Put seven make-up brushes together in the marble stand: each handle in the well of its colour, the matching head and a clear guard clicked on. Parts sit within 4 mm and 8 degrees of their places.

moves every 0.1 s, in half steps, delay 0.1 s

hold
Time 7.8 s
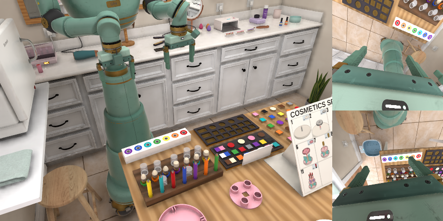C534 R447600457500600501586500552110e385546493 L508596481500600501415500448110e482545547

Le509500504
Le525502510
Le534502511
hold
hold
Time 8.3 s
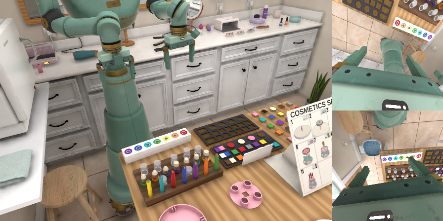C534 R447600457500600501586500552110e385546493 L509596481500600501415500448110e487545549

L498498501
hold
hold
hold
B502502500
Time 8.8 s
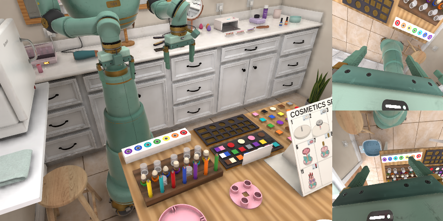C534 R447600457500600501586500552110e385546493 L508595481500600501415500448110e486545549

B505507501
B509514502
B514521502
B519528503
B522533504
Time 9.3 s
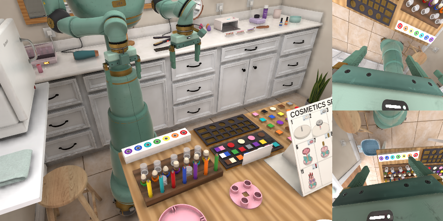C534 R458600456500600501585500552110e396546492 L519595481500600501415500447110e497545549

B525538504
B528541504
B530544504
B531546505
B531547505
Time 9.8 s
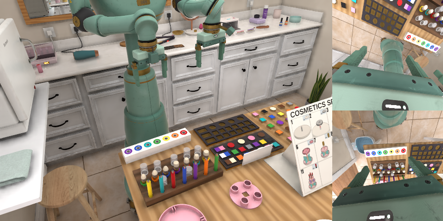C534 R486600456500600501584500554110e423546490 L546595481500600501416500446110e523545549

B531546505
B530545505
B528542505
B525538504
B522533503
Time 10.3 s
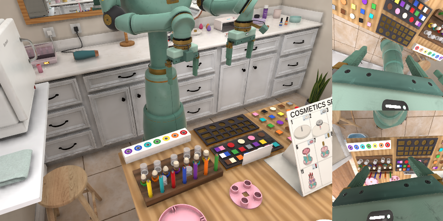C534 R515600456500600501583500555110e451546489 L575596482500600501417500445110e550545550

R496498501 B518527503
B514521503
B510515502
B506508500
hold
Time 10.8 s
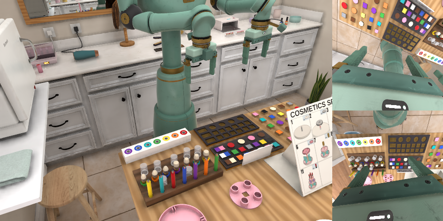C534 R528600456499600501583500556110e464546489 L588596483499600500417500444110e562545550

hold
hold
hold
hold
hold
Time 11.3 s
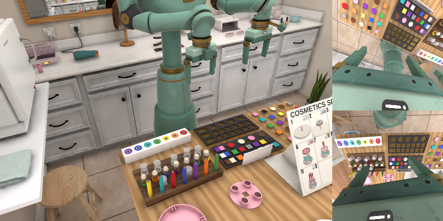C534 R527600456500600501583500556110e464546489 L588595483500600501417500444110e562545550

hold
hold
hold
Le532498512
Le563494520
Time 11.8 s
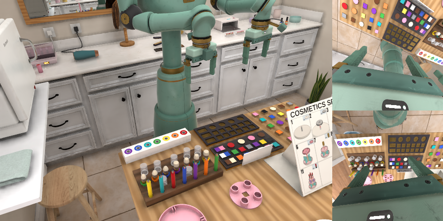C534 R527600456500600501583500556110e464546489 L587595482500600500417500444110e565545551

L502500501e578490520
Le579484516
Le580478512
L498498501e579472508
Le578466504
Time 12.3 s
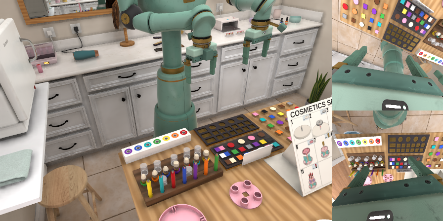C534 R527600456500600501583500556110e464546489 L587595482501600500417501444110e585540555

Le574462499
R499494498500498500460 L501494502e563464495
R497480495500492500460 L501480504e541476497
R488466485500484500460 L501464502
R477458469500476500460 L500452500
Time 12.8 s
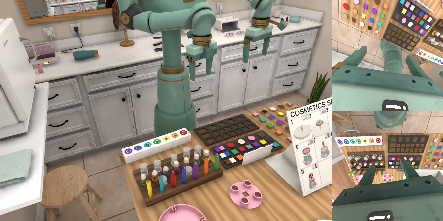C534 R527596454500600501580500561058e463546488 L588592483500600500417500444110e598533554

R466454451500470500468 L498444501
R457454435500466500500 L498442501e527478493
R451458426500462500500 L500442500
R448462423501462502500 L500442500
R448466421501462502500 L500448500
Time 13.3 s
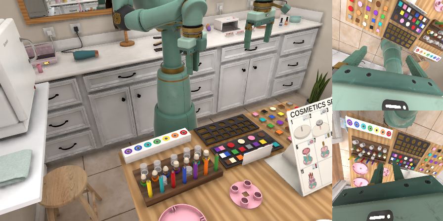C534 R515585437500600501557500582026e458544478 L588576483500600500417500444110e604528553

R447470419500460500500 L500462500
R445472420500460500500 L501476502
R445474420500462500500
R445476420500462500500
R445478418498462501500 L498500501
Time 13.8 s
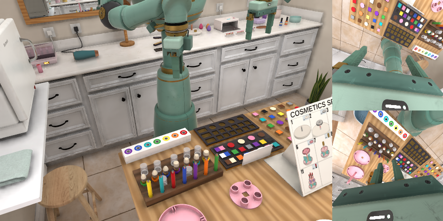C534 R501578416500600501523499597026e449537463 L588571483500600500417500444110e607526552

R446480417498460501500
R445482418500460500500
R445482418500460500500
R445484420498462501500
R447486419498462501500
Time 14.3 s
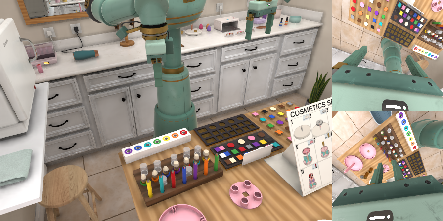C534 R487573394500600501487499599026e444528450 L587571483500600500417500444110e607526552

R450490424498464499500e503468464
R455494433498468499500
R465498447498474501500
R473500462498482501500
R484504478498490501500
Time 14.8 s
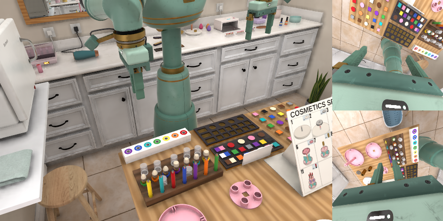C534 R476572377500600501462499592026e445520442 L587571483500600500417500444110e607525552

R491506488
R497504495
hold
hold
R501500502
hold
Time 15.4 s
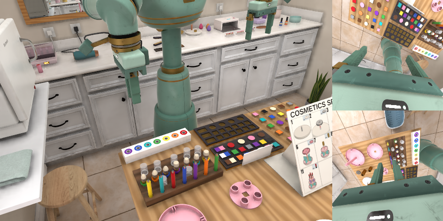C534 R475573375500600500461500592026e445519441 L587571483500600500417500444110e607525552

hold
R501500502
hold
R501498502
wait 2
R500500500
R500506500e500506500 L500506500e508500498
R501516502e498514499 L500516500e515500496
R499524502e496524499 L501524502e518508497
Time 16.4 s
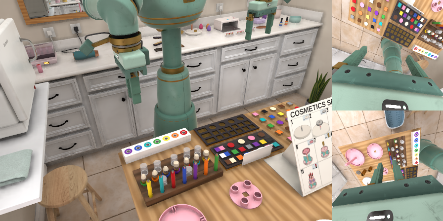C534 R476574376500600500461500592026e445521441 L587572483500600500417500444110e608525552

R500532500e495530497 L500530500e517516495
R500540500e497538497 L500540500e515524496
R500546500e498540499 L500548500e514528496
R498552501e498540499 L500552500e510532497
R498550501e498540499 L501548502e508534498
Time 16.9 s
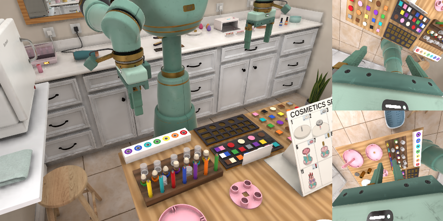C534 R476585376500600500461500592026e444530441 L587582482500600500417500444110e611532551

R500544500e499542498 L499544502e508534498
R501540502e499542498 L501540502e508534498
R501540502e498540499 L500540500e508534498
R500538500e498540499 L498540501e505534497
R500540500e499540498 L498542501e505534497
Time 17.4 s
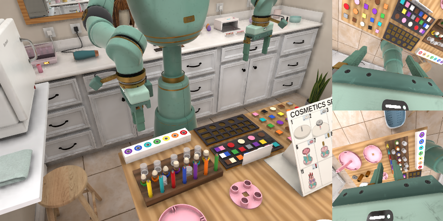C534 R476597376500600500461500592026e444541440 L588594483500600500417500444110e613541550

R500540500e498540499 L500540500e506534498
R498540501e498540499 L501538502e506534498
R498538501e498540499 L501538502e506534498
R499540502e498540499 L501542502e505534497
R501542502e498540499 L500542500e505534497
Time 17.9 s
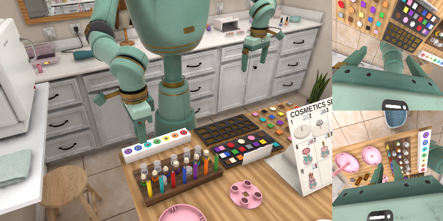C534 R475607376500600500461500592026e443552440 L588605483500600500417500444110e615550550

R500540500e498540499 L500538500e505534497
R500536500e497540497 L498536501e505534497
R500538500e498540499 L499540502e505536497
R500542500e498540499 L501542502e505536497
R500540500e498540499 L500540500e505536497
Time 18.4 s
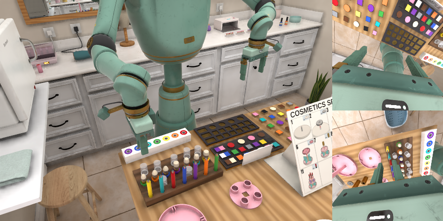C534 R476618376500600500461500592026e442563440 L587616483500600500417500444110e616559549

R500538500e498540499 L500538500501500502500e505536497
R501542502e498540499 L500540500e505536497
R499540502e495540497 L501540502e507534496
R499538502e495540497 L501540502e507534496
R500538500e497540497 L500538500e507534496
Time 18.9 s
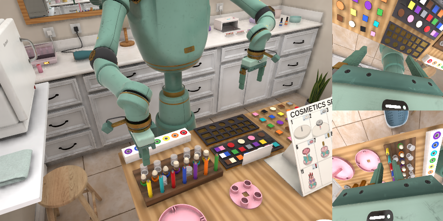C534 R475629376500600500461500592026e441573439 L588627483499600501417500444110e618569549

R500540500e497540497 L500540500e507534494
R500538500e495538495 L500538500e509532494
R500534500e493538496 L500534500e511530493
R500524500e490534494 L499526502e511526493
R499516502e492520494 L498514501e509514495
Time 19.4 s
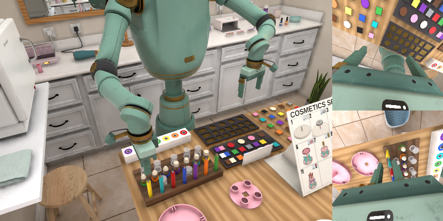C534 R476639376500600500461500592026e440583438 L588637483499600501417500444110e620577547

R498506501e495504497 L500506500e505502497
Le501496498
hold
hold
R502518501
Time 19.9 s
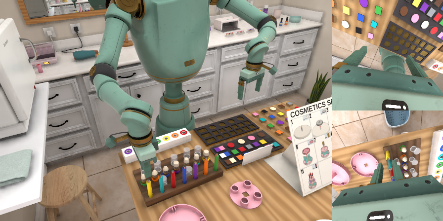C534 R475640376500600500461500592026e439584438 L588638482499600500417500444110e621577547

R502534501 L499500502
R501542502
R498544501501500502500
R500546500
R502544499
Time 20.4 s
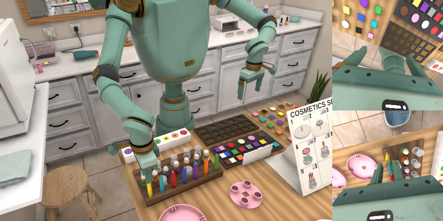C534 R476650376499600501461499592026e443586438 L587638483499600500417500444110e621577547

R500538500
R499530502
R498518501
R500510500
hold
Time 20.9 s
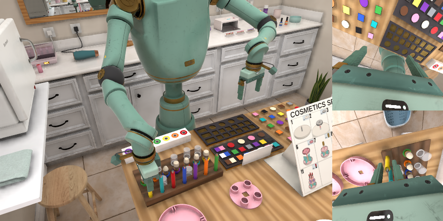C534 R476658376499600501461499592026e446587439 L587638483499600500417500444110e621577547

hold
hold
R499500502500500500474
hold
hold
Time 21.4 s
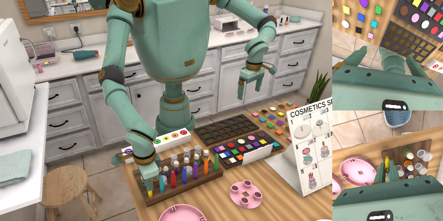C534 R476658376499600501461499592012e446587439 L587638483499600501417500444110e621577547

R500500500
R500496500
R500484500
R500468500
R499446502
R501430512
R508436545
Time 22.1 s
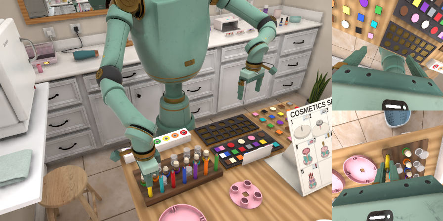C534 R476650376499600500461500592012e441586439 L587638483499600501417500444110e621577547

R516452583
R521468606
R520480613
R521490615504498499500
R523496616
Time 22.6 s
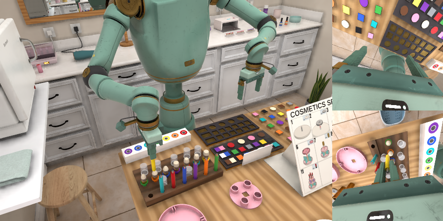C534 R480640399499600499460500592012e425588448 L587638483499600501417500444110e621577547

R523498616
R523500614502500499500
R523506616e481514530
R523510614e490520532
R519514602502498499500e496522530
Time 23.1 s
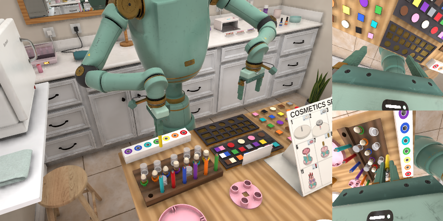C534 R486640429500600500460500591012e419591455 L587638483499600501417500444110e621577547

R517516587e501520527
R514518567e505520526
R510520545
R505520526 L500500500
R501518510
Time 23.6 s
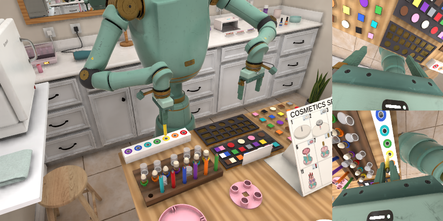C534 R489645447500600500459499591012e419596462 L588638483499600500417500444110e621577547

R501514502
R500508500
R500504500
R500502500
hold
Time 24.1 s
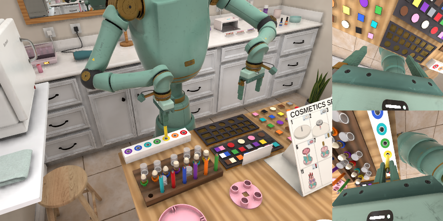C534 R489647447500600500459499591012e419596463 L588638483499600500417500444110e621577547

hold
R498504501
R498508501
R501512502
R501512502
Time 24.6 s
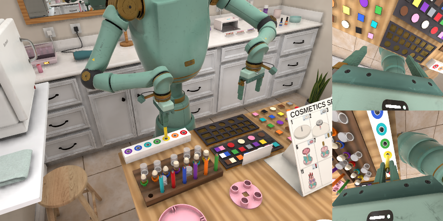C534 R489649448500600501459499591012e419597464 L588638483499600500417500444110e621577547

R498514501
R498514501
R500508500
hold
hold
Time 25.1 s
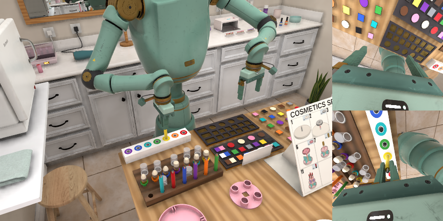C534 R489652448500600500459499591012e420597465 L588638483499600501417500444110e621577547

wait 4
R499498498
hold
hold
hold
R500512500
R498524501
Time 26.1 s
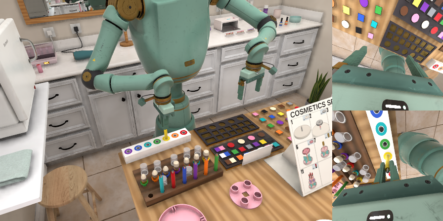C534 R489652447500600501459499591012e420598465 L588638483499600500417500444110e621577547

R500526500
R500522500498500501500
R500516500
R500510500500500500514
hold
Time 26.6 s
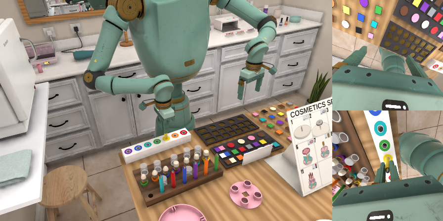C534 R489658447499600500459499591018e420599466 L588638483499600500417500444110e621577547

hold
hold
R499498502
R498484501
R500466500
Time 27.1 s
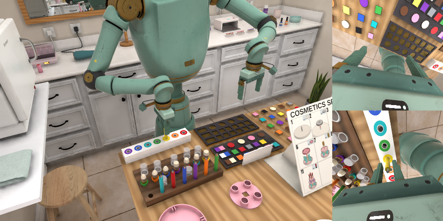C534 R489657448499600501459499591026e420598466 L588638483499600501417500444110e621577547

R500446500e498490484
R500434494e498486476
R497442459e503480464
R496462422e509478458
R494478402e514482461
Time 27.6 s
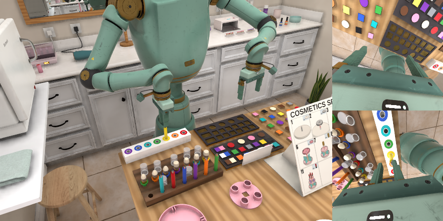C534 R489643439499600500459500591026e420594459 L588638483499600500417500444110e621577547

R493486396
R493490398500502500500
R495492398
R495496398
R493498398e540496473
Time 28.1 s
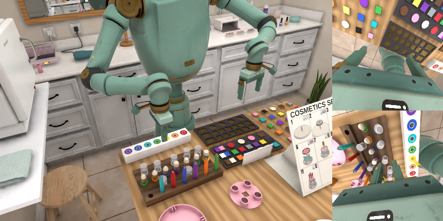C534 R488641412499600501460498591026e427591449 L588638483499600500417500444110e621577547

R493500398e547498473
R494502400
R495504406
R496506416
R497510435
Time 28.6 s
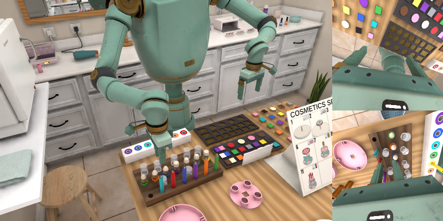C534 R486642387500600502460498592026e440588441 L588638483499600501417500444110e621577547

R498512453
R497514474
R499514488
R499512496
R500508500
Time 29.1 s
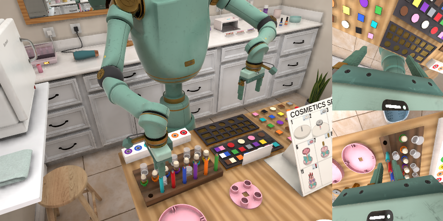C534 R486646380500600501460499592026e445587439 L588638483499600500417500444110e621577547

R501506502
hold
hold
R498500501
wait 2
R501514502
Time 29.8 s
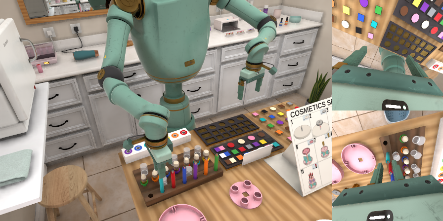C534 R486647380500600501460499592026e445587439 L588638483499600501417500444110e621577547

R501528502
R501536502
R500534500
R498532501
R498528501
